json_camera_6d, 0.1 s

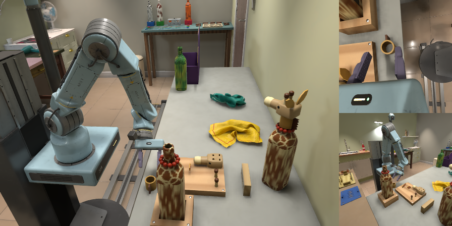R -97 182 874, -1 95 -30, -100 2 8, 54. Camera 666, -6 -87 -49
{"arm": {"position": [-0.097, 0.182, 0.874], "rotation": [-0.079, -0.303, -0.950, -0.997, 0.019, 0.077], "gripper": 0.054}}

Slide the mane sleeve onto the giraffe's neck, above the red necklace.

{"arm": {"position": [-0.099, 0.185, 0.879], "rotation": [-0.082, -0.298, -0.951, -0.997, 0.017, 0.081], "gripper": 0.054}}
